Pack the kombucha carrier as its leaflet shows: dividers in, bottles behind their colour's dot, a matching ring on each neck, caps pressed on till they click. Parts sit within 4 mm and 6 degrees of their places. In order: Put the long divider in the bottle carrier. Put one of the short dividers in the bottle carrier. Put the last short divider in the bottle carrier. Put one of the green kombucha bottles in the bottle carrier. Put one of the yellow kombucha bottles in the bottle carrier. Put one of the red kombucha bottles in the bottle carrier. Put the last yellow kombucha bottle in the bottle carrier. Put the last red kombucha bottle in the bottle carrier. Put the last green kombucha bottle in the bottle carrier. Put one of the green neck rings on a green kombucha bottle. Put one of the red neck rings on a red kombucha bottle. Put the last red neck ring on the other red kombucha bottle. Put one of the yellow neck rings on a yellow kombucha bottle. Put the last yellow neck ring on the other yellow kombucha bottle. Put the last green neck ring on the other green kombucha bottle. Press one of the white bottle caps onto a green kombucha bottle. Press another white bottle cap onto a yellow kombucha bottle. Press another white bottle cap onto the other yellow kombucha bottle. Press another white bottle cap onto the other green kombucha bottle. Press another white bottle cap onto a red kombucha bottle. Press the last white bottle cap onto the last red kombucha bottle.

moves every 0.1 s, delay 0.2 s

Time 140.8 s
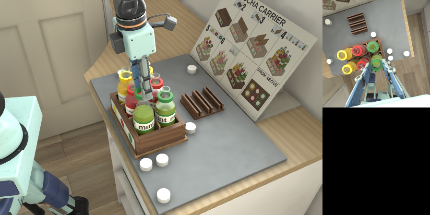C543 R488630411509600504543500410039e408521382

R500506500
R500505500
R500505500
R500505500
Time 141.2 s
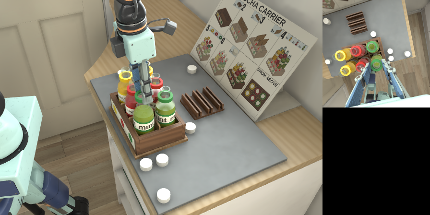C543 R488633411509600504543500410039e409521383

R500506500
R500506500
R500506500
R500505500
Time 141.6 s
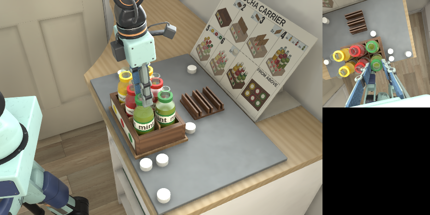C543 R488635411509600504543500410039e410521383

R500505500
R500505500
R500504500
R500503500
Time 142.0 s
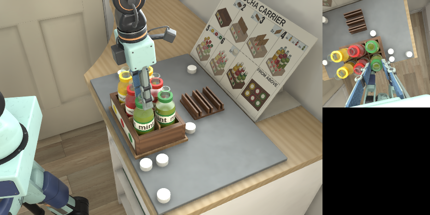C543 R488638411509600504543500410039e411521384

hold
hold
hold
R500500500500500500515
R500500500500500500510
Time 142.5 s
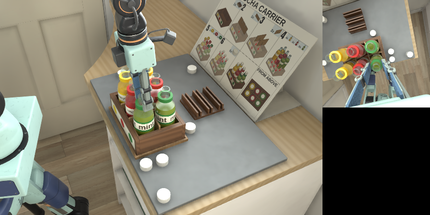C543 R488639411509600504543500410039e412522385

hold
hold
hold
hold
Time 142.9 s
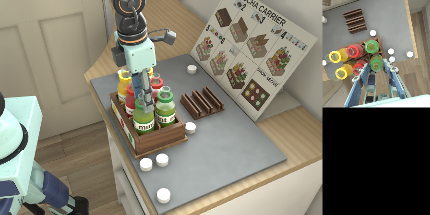C543 R488639411509600504543500410049e412522385

R500491500
R501481500
R505471502500500501500
R514468505499500502503
R531478511498500504500
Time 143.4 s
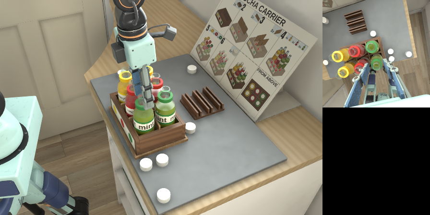C543 R488635411509599504543500410049e410521383

R545494516497500506500
R553512518497500507500e560519543
R552524517497500507500
R543536515497500507500
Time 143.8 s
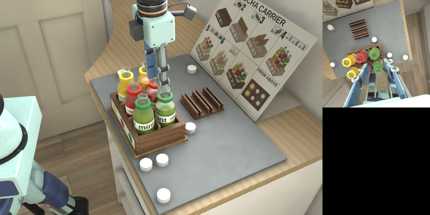C543 R500625415504600502543500410052e420523390

R533547511497500506500
R522556507497500506500
R513560504498500505500
R506557502499500503500
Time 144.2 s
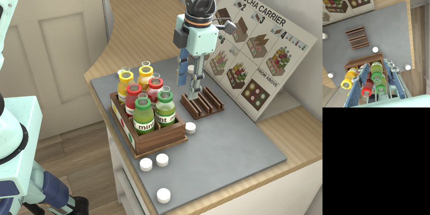C543 R519639422492600496543500410052e445536406

R501546500499500501500
R499532500
R500519500
R500509500
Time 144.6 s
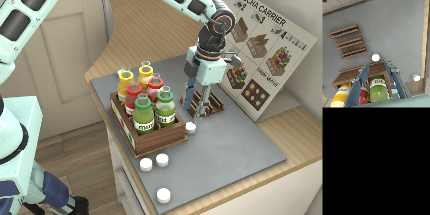C543 R522663423486599493543500410052e458549412

hold
hold
hold
hold
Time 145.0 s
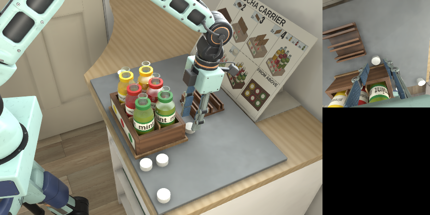C543 R522668423486599493543500410052e460551413

R500508499
R500515500
R500516500
R500512500500500500468
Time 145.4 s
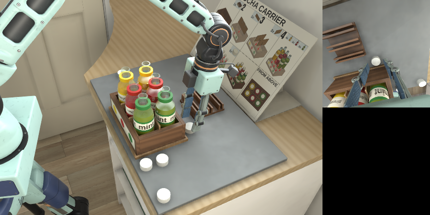C543 R522670423486599493543500410052e460551413

R500507500
R500503500
R500501500
hold
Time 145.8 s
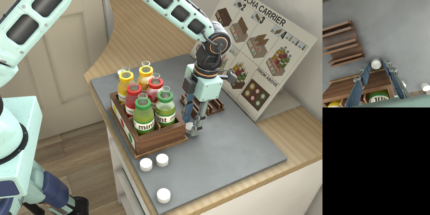C543 R522674423486599493543500410038e462554414

hold
R500492500
R500481500
R500464500
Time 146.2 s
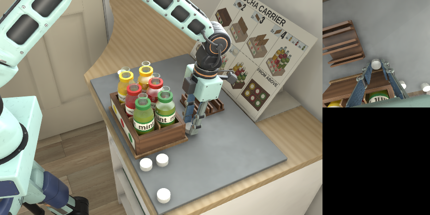C543 R522674423486599493543500410032e462554414

R500450500
R499440500500500500500e478478493
R496438499e477479493
R490440498
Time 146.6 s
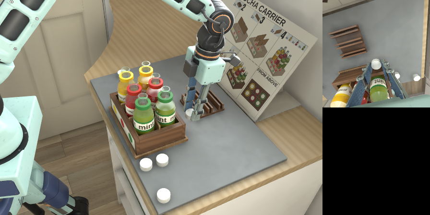C543 R522657423487599494543500410032e457547411

R483443495
R475453493
R468465492
R468482492
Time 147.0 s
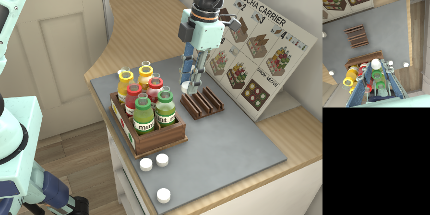C543 R517631421487599494543500410032e446537407

R472497493
R483507496
R493511498
R499508500
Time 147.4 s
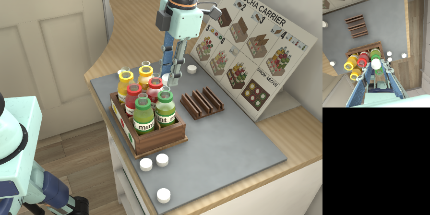C543 R504625418487599494543500410032e433529400

hold
hold
R500500500
hold
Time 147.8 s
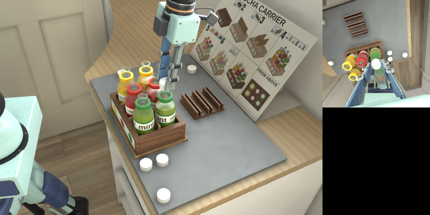C543 R503628418486599494543500410032e433529400

hold
R500501500
R500503500
R500505500
R500506500
R500506500
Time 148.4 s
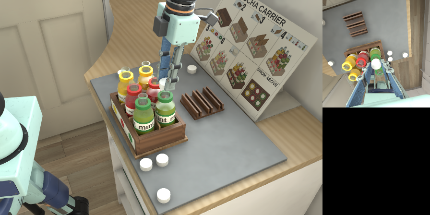C543 R503629418486599494543500410032e433529400

R500506500
R500506500
R500505500
R500505500
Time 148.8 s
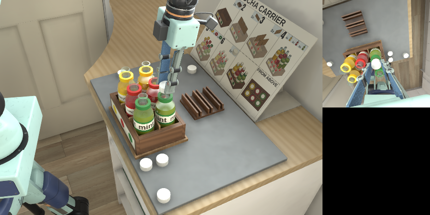C543 R503631418486599494543500410032e434529401

R500506500
R500506500
R500505500
R500505500
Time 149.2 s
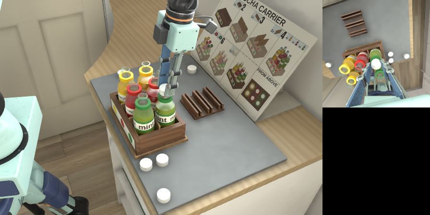C543 R503633418487599494543500410032e435530401

hold
hold
R500503500500500500514
R500501500500500500510
R500500500
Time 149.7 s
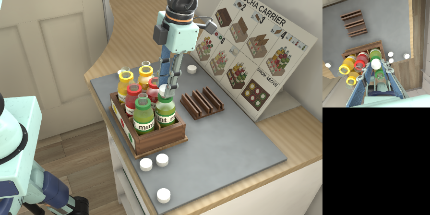C543 R503634418487599493543500410032e435530401

hold
hold
hold
hold
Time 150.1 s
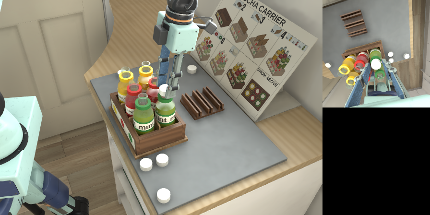C543 R503634418487599493543500410042e435530401

hold
R500492500
R501485502500500500509
R504481512501500499500
R508483525501500498500
R513496539501500498500
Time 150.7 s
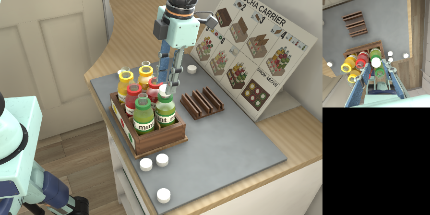C543 R503629419487599494543500410045e434529401

R516511550501500497500
R518521554502500496500
R517525554502500495500e515519529
R518526552503500495500e515521530
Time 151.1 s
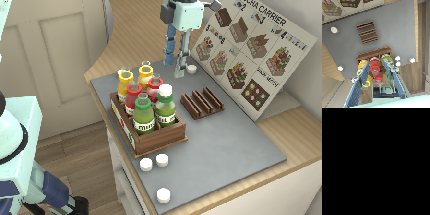C543 R509630437491599495543500410051e437533406

R518527553503500495500
R518527553503500494500
R517527553503500494500
R517527553503500495500
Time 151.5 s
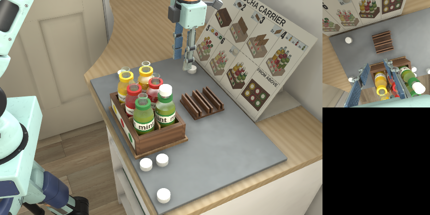C543 R516641459497600498543500410051e444542419

R518528553503500495500
R518530551503500495500
R516531547503500495500
R513532538503500496500
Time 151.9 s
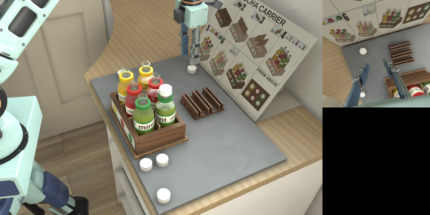C543 R523652482504600501543499410051e451556432

R510530527502500497500
R506523514
R503515505501500498500
R501507501
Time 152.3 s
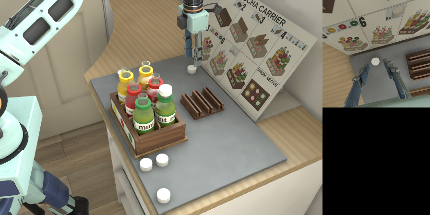C543 R528665497508600503543500410051e456573441

hold
hold
hold
hold
R500507500
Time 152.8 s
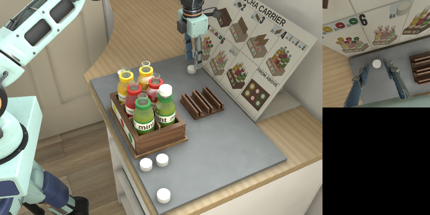C543 R529668498509599504543500410051e456575442

R500514499
R500516499
R500512500500500500468
R500508500
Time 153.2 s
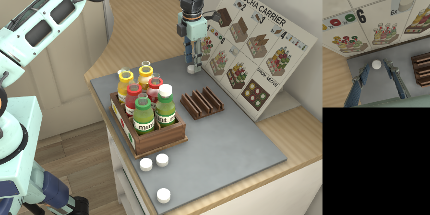C543 R529672497509600504543500410051e457576442

R500504500
hold
hold
hold
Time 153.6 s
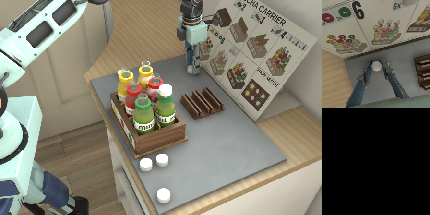C543 R529675498509600504543500410032e457577442

R500492500
R499483499
R496470495
R491462489
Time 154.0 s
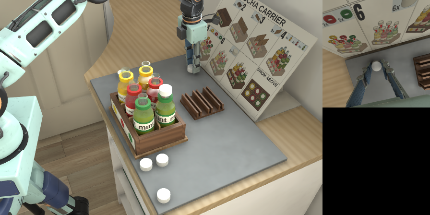C543 R529672498509599504543500410032e457577442

R483458479
R475460469
R470462463
R469465461
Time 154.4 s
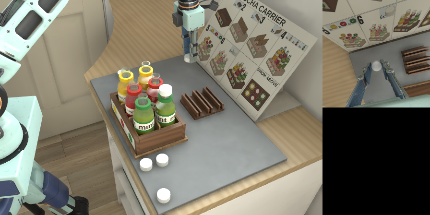C543 R523657491510599505543500410032e452563438

R469468460e468459472
R469469460e468464470
R468468460e468467466
R468468459
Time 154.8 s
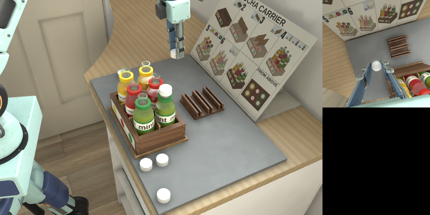C543 R510642474510599505543500410032e438542425

R468470460
R470475462
R474484466
R480494473
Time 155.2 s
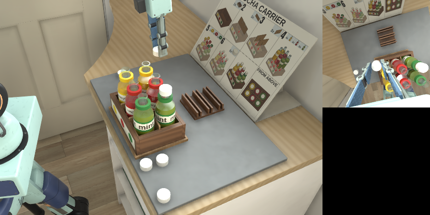C543 R497629456510599505543500410032e424528408

R488503484
R495508494
R499507499
hold
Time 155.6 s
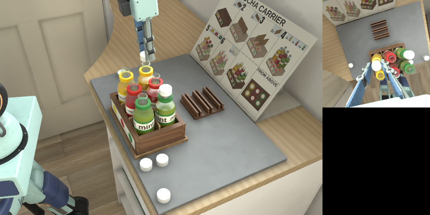C543 R489627446509599505543500410032e416524397

hold
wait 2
R500501500
R500503500
R500505500
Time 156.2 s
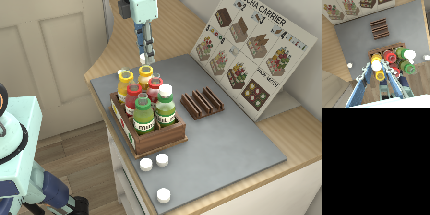C543 R489628446509600504543500410032e417524397

R500506500
R501506500
R501506500
R500505500
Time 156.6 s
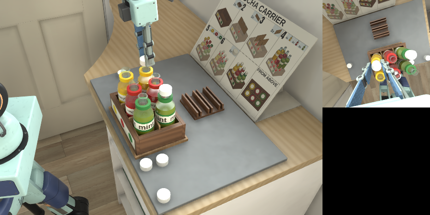C543 R489630446509600504543500410032e417524398

R500505500
R500505500
R500506500
R500506500
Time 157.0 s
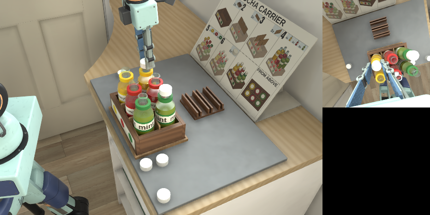C543 R489633447509600504543500410032e418524399

R500505500
hold
hold
R500502499500500500515
R500501499500500500511
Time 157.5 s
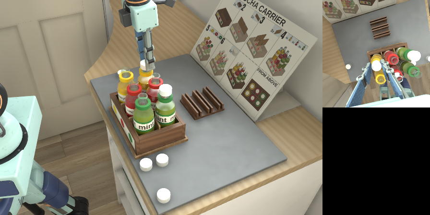C543 R489634447509599504543500410032e419524400

R500499500
hold
hold
hold
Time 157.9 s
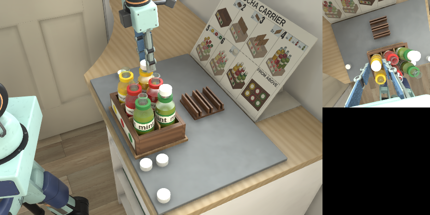C543 R489634446509600504543500410043e418525399

hold
hold
R500492500
R498483502500500500509
R492479514
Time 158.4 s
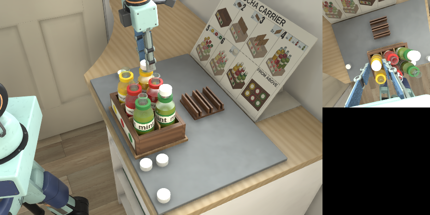C543 R489634447509600504543500410043e418524399

R486482527499500501500
R479495542499500502500
R474509551499500503500
R471519554499500503500
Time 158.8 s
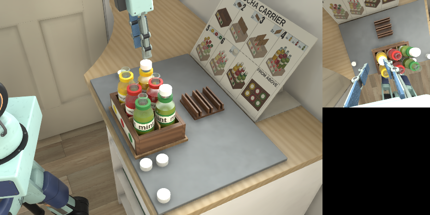C543 R485626454508600504543500410052e416524399

R472525553499500503500
R475533548499499502500e505516538
R478541542499500502500e505519539
R482550533500500502500e508521537
